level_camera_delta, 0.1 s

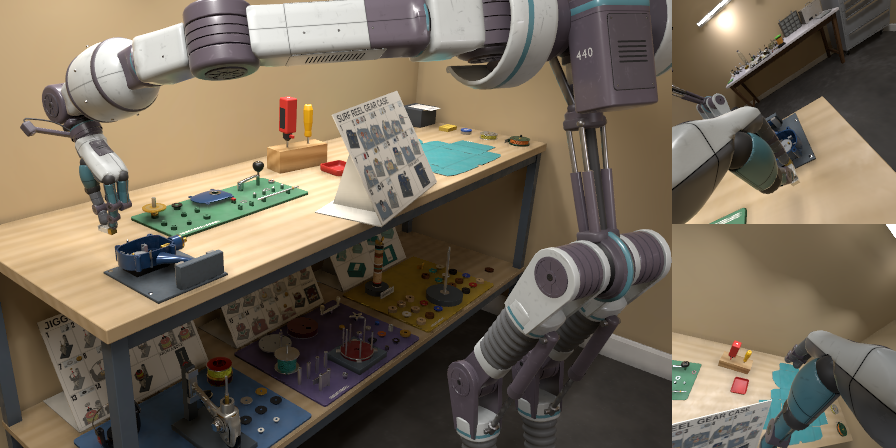R 165 17 1770, 0 100 0, -43 0 90, 119, tips 21 -14 152, 30 130 154, 6 130 155. L -452 483 1213, 2 100 -1, -82 2 58, 0, tips 22 -43 153, 24 -72 155, 9 -55 83. Base. Camera 584, 1 37 93, 100 -3 0

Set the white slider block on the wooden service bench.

R500500500500500500500t500500500 L488512509500502501499t500494498i501506498m500500499 B500500500
